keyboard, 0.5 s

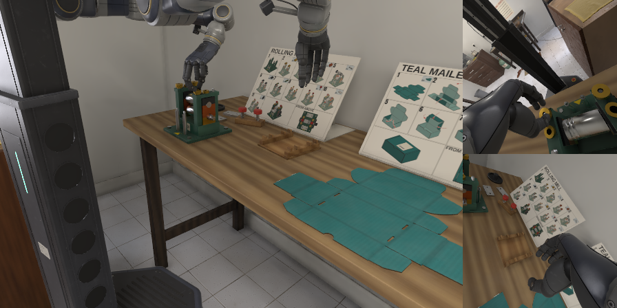R 183 164 833, 0 100 0, 27 0 96, 44, tips 15 17 124, 22 76 126, 4 76 126, -13 76 121, -27 78 109. L -111 231 1052, 0 100 -1, 67 1 74, 17, tips 20 -34 122, 24 -66 124, 6 -66 124, -10 -42 61, -22 -41 55. Base. Camera 411, 0 41 91, 100 0 0

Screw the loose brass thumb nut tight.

L> r1 q1 z17 thumb -1 3 0 ring 0 1 3 little 0 1 2
